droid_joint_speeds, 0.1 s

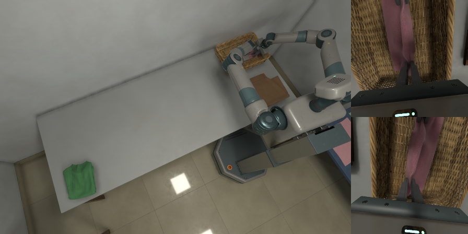R joints 90 30 -120 81 86 -52 -41, 727 -224 55, 19 2 -98, 98 9 19, 12. L joints 86 1 -116 65 86 -62 -16, 718 -39 56, 19 2 -98, -98 -9 -19, 9. Torso joints 776. Base. Camera -63 832 1519, 30 -14 -94, -34 -94 3

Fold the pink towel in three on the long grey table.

[-0.02, 0.01, 0.00, 0.01, -0.03, 0.02, 0.02, 0.95, -0.02, -0.03, 0.01, -0.06, 0.03, -0.05, -0.04, 0.95, 0.000, 0.000, 0.000, 0.00]
